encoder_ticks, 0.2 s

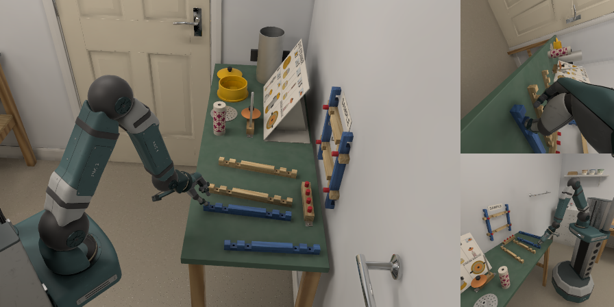R joints -3 27 139 -34 -47, 518 10 56, 33 -42 -84, 78 62 0, 17, tips 15 25 124, 16 69 125, 7 44 74. Torso joints 607. Base. Camera -111 -741 1095, 53 54 -65, 73 -69 2
2014,2356,3630,1663,1518,17,15,25,124,16,69,125,7,44,74,607,0,0,2048

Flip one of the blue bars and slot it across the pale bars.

2013,2365,3628,1656,1518,16,15,24,124,15,69,125,6,44,74,607,0,0,2048
